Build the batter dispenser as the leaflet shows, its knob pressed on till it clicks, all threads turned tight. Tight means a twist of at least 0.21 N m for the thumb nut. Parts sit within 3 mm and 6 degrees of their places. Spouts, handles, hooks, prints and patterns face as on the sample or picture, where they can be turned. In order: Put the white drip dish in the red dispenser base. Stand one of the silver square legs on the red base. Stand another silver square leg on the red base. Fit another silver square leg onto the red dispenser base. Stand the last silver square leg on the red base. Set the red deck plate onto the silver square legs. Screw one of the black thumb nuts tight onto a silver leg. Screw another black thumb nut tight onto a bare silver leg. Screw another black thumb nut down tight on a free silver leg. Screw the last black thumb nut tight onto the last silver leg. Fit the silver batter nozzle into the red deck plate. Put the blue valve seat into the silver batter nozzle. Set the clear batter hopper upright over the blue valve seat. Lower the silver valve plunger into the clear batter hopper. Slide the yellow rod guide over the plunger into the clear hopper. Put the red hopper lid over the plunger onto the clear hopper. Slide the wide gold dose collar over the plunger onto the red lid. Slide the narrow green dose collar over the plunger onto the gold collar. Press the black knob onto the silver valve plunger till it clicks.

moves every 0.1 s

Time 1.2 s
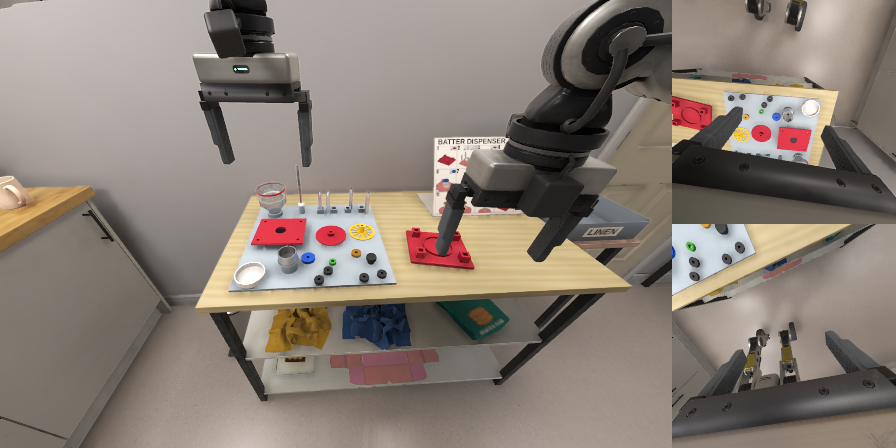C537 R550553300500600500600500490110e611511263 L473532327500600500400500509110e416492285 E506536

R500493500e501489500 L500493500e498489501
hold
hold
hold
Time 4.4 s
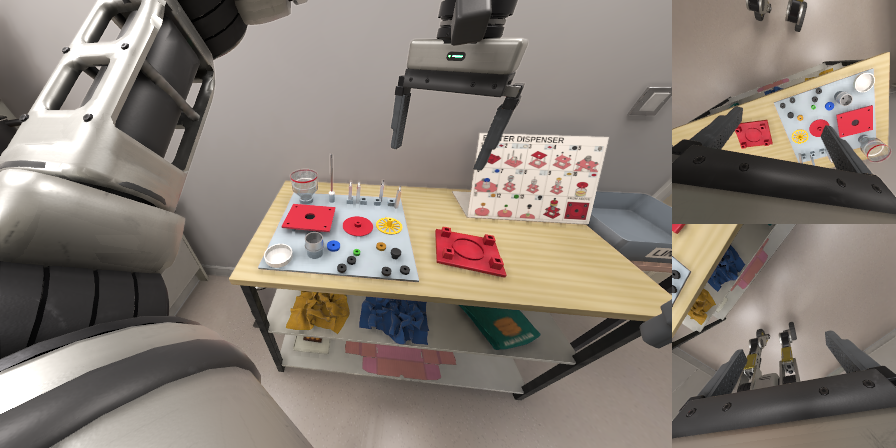C540 R584553259500600500578500437110e615509195 L535532324500600500422500562110e464490321 E539539

B500500432
B500500439
B500500446
B500500455
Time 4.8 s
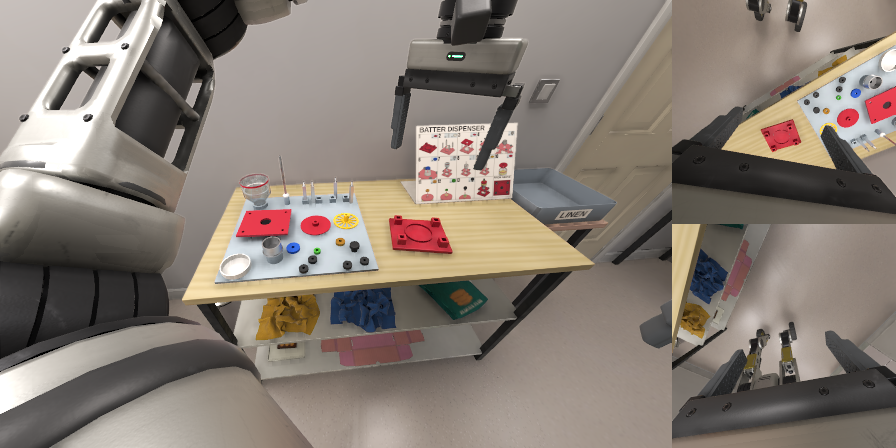C540 R584553259500600500578500437110e615509195 L535532324500600500422500562110e464490321 E539539

L499500501 B500500466
B500500478
R499500501 B500500489
L499500500 B504500497
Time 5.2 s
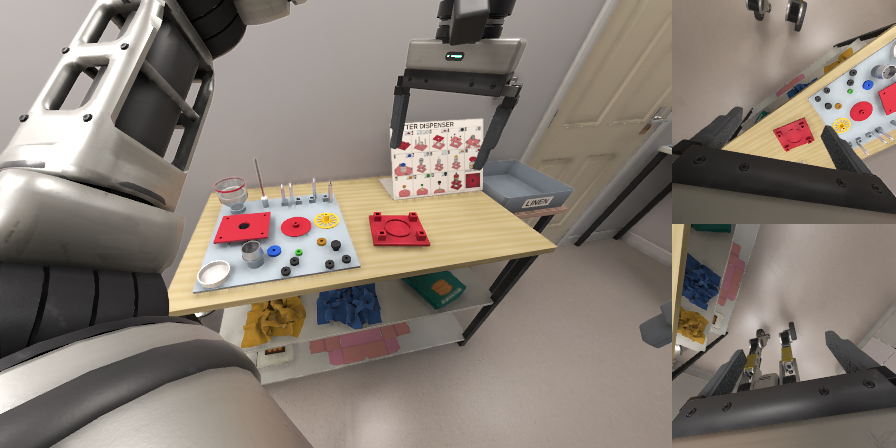C539 R584553259500600500578500437110e615509195 L534532324500600500422500562110e463490321 E539539

R500500501 L499500500 B513500501
B525500501
B537500500
B547500499
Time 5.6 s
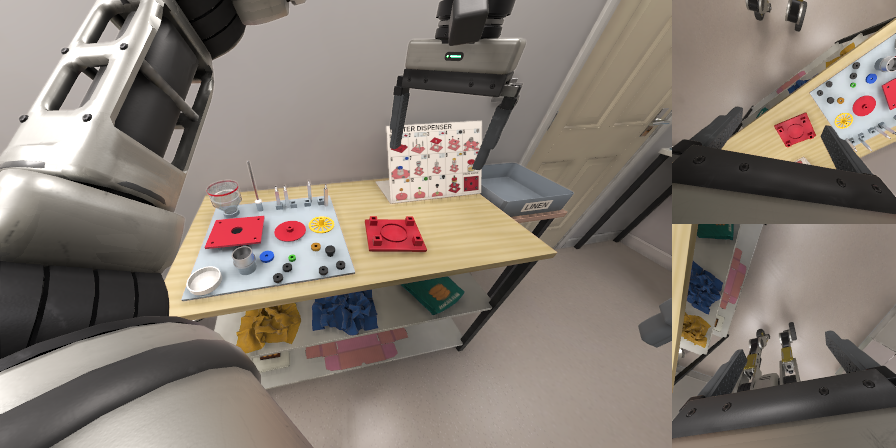C539 R584553260500600500578500437110e615509195 L534532324500600500422500562110e464490322 E539539

B554500500
B559500500
B563500500
B564500499
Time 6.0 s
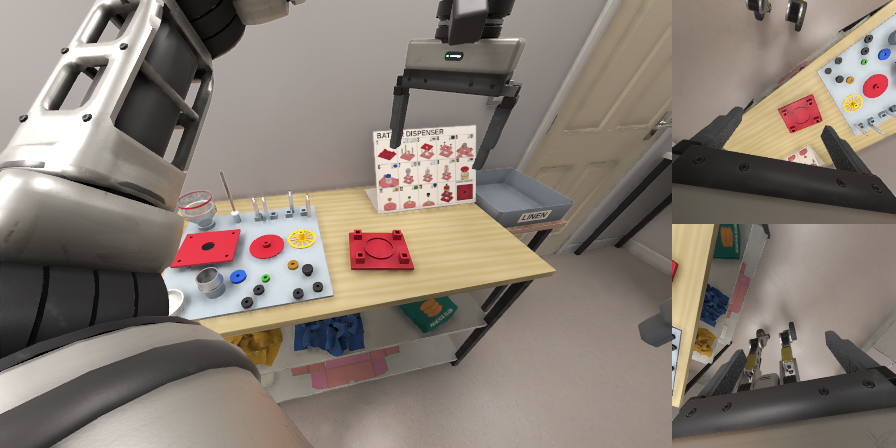C539 R584553260500600500578500437110e615509195 L534532324500600500422500562110e463490321 E539539

B562500500
B558500500
B553500500
B545500500
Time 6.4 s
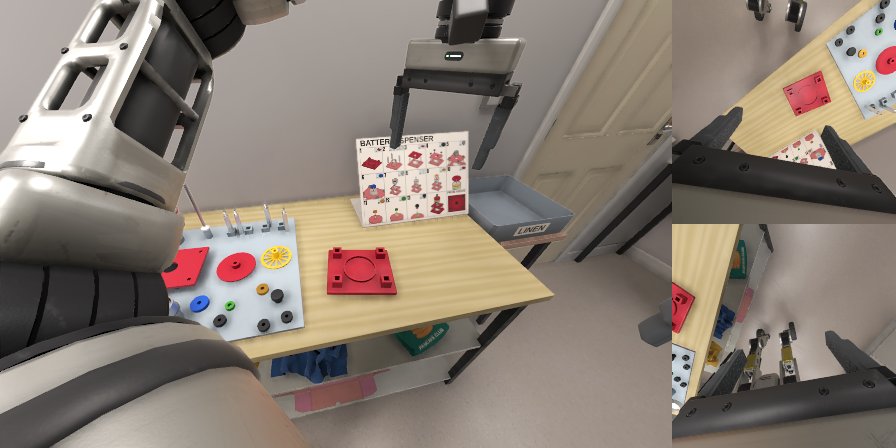C540 R584553259500600500578500437110e616509197 L534532324500600500422500562110e465490323 E539539

B535500500
B524500500
B513500500
B503500504
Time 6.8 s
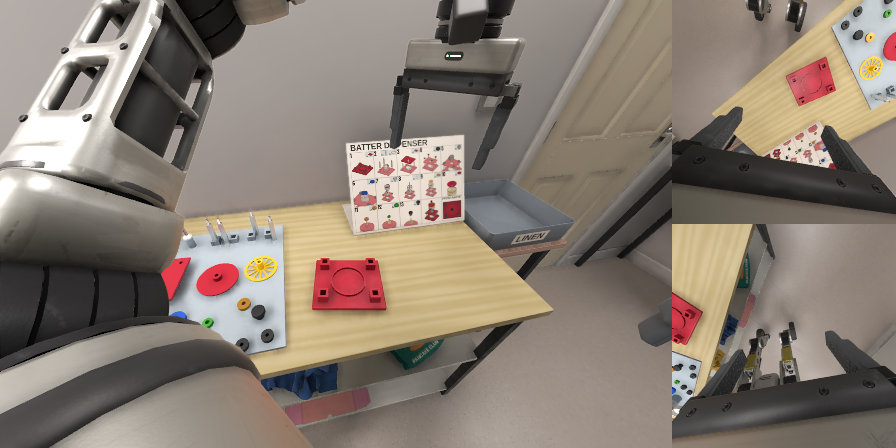C540 R584553259500600500578500437110e614509195 L534532324500600500422500562110e463490321 E539539

R499499499 B499500517
B499500534
R499500502 L499500502 B500500549
L499501502 B501500559
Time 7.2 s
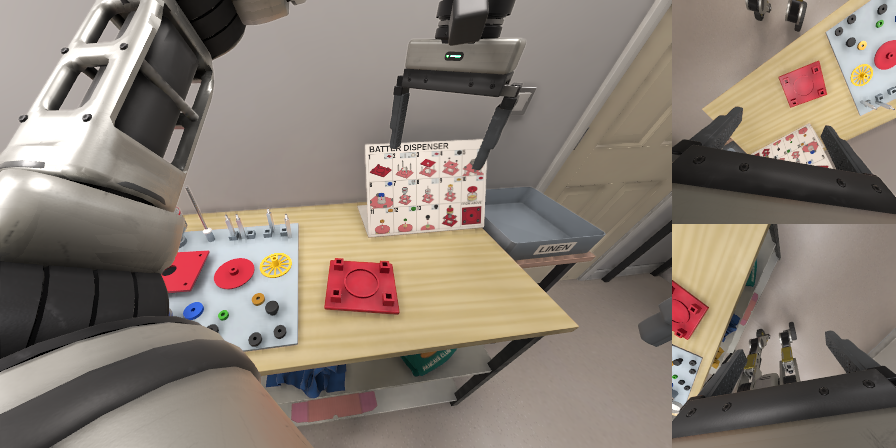C539 R583553260500600500578500437110e614509195 L534532324500600500422500562110e463490321 E539539

B501500564
B500500561
B500500552
B500500539
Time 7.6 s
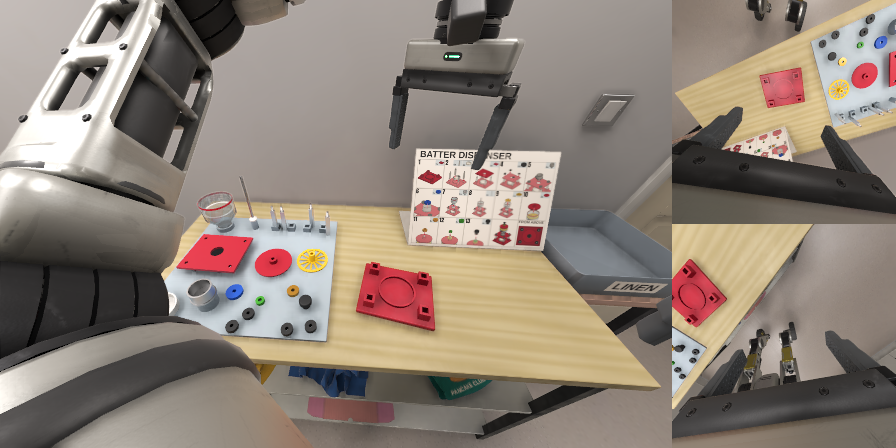C540 R583553260500600500578500437110e615509195 L534532324500600500422500562110e463491321 E539539

B500500523
R501500499
L501500499
hold
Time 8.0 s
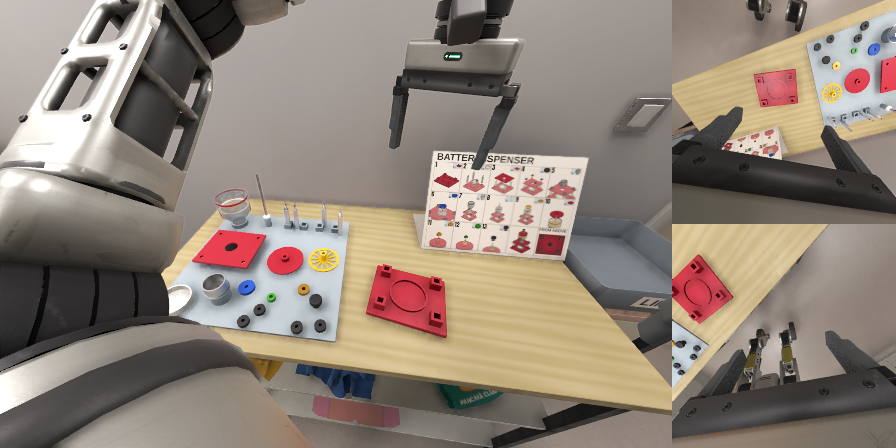C540 R584553260500600500578500437110e615509195 L534532324500600500422500562110e463491321 E539539

hold
L500500501
hold
hold
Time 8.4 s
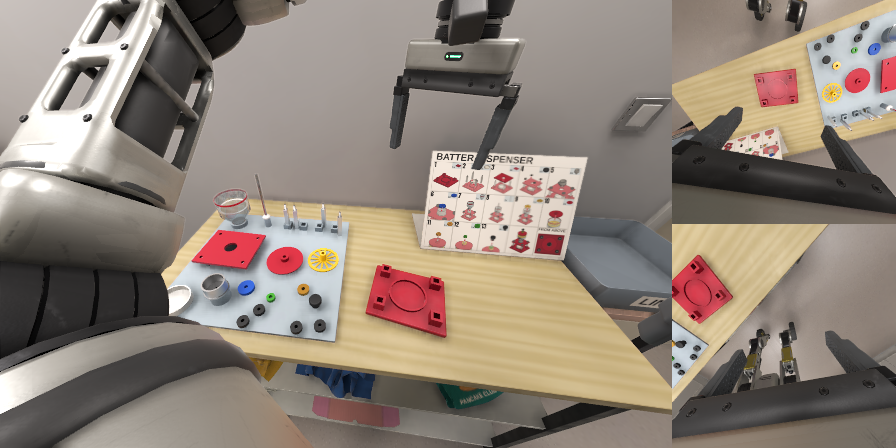C540 R584553260500600500578500437110e614509195 L534532324500600500422500562110e463491321 E539539

hold
L500500501
L500501502500500499500
L501503504500499497500
L502505507500498495500
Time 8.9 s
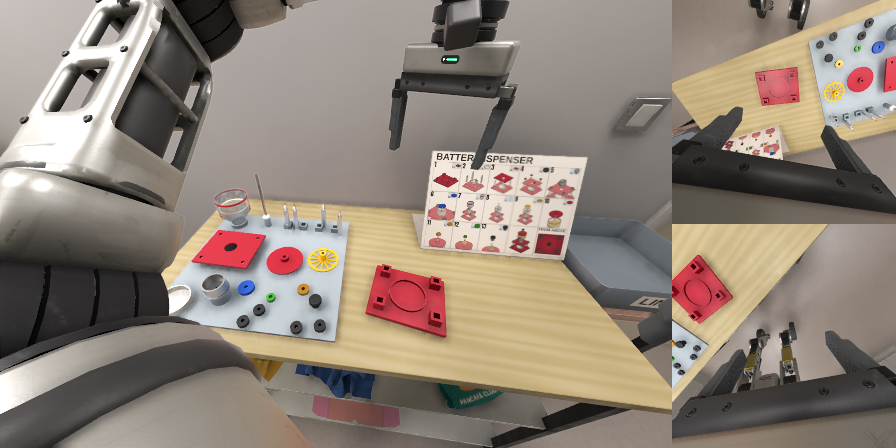C540 R584553260500600500578500437110e614509195 L535533326503600500421502562110e462491322 E539539

L502506511501498494500
L502506513501498492500
L503507515501497491500
L503509518501496489500e484515509
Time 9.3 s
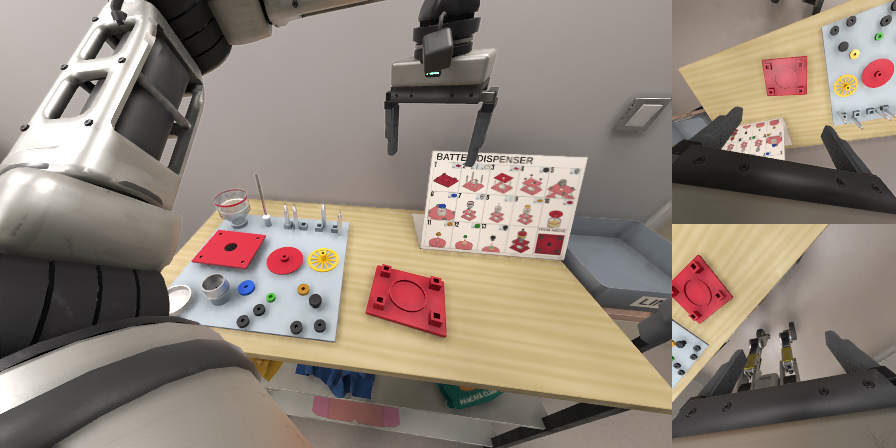C540 R584553260500600500578500437110e615509195 L536536332515599502420512558110e457495324 E539539

L502510520502496488500e481518509
L501509523502495487500e478518507
L501508524503495485500e476519506
L500507526504494484500e473520505
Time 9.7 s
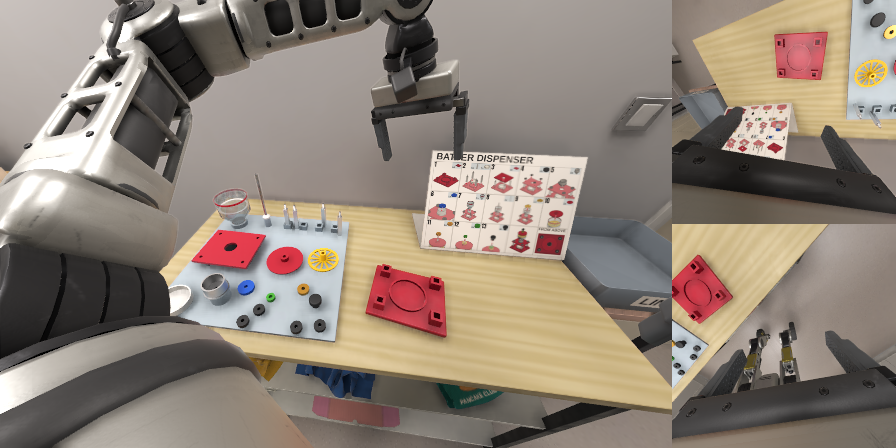C540 R584553260500600500578500437110e614509195 L536540341533594506419525554110e448503328 E539539

L497507528504494483500e471523504
L494506530505494482500
L491504530506493481500
L488501530508493481500
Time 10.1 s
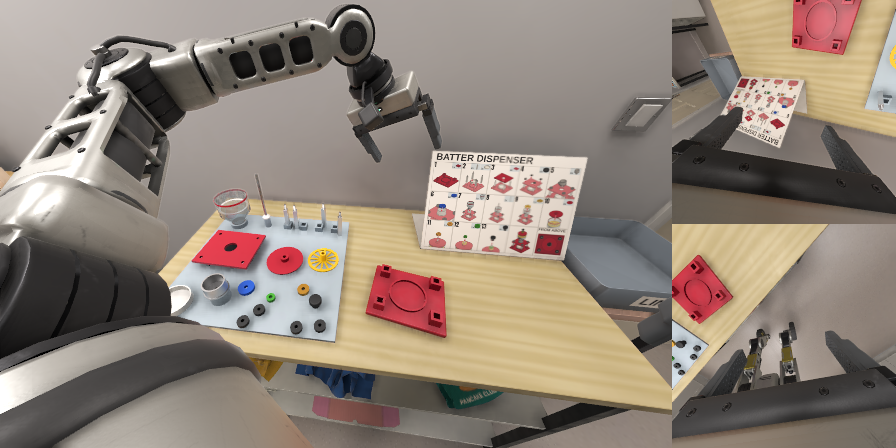C540 R584553260500600500578500437110e615509195 L533542355559578520425545548110e434513328 E539539

L484498530509492481500
L480495530511492480500e464526488
L475492529513493480500e463527484
L469488528516493481500
